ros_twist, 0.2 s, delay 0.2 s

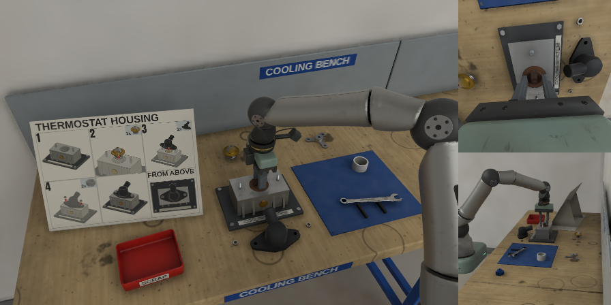R 513 219 945, 0 0 -100, -100 0 0, 30. Camera -142 477 1657, 73 -19 -66, -26 -96 -1

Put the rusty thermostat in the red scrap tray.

twist: {linear: {x: 0.000, y: 0.000, z: 0.000}, angular: {x: 0.00, y: 0.00, z: -0.02}}
gripper: {position: 0.030}
